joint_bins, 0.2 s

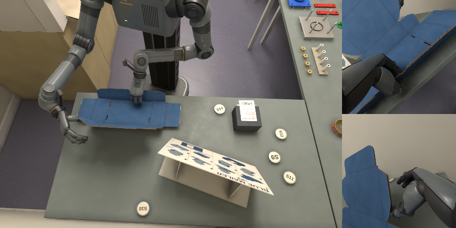R joints 20 20 -2 85 85 -62 -2, 620 -110 134, -14 86 -49, 94 27 19, 68, tips 16 6 124, 27 90 125, 6 90 124, -16 90 121. L joints -10 18 -63 119 -36 -82 67, 344 8 20, 4 -1 -100, -99 -10 -4, 20, tips 17 -30 124, 25 -66 125, 6 -66 125, -14 -63 121. Torso joints 652. Base. Camera 813 361 1020, -39 -13 -91, -30 95 -1

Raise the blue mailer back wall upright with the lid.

114 138 122 158 125 113 135 186 129 128 128 128 128 128 128 128 128 128 128 128 128 128 128 128 128 128 128 80 128 128 128 127 129 128 128 129 128 128 128 128 128 128 128 128
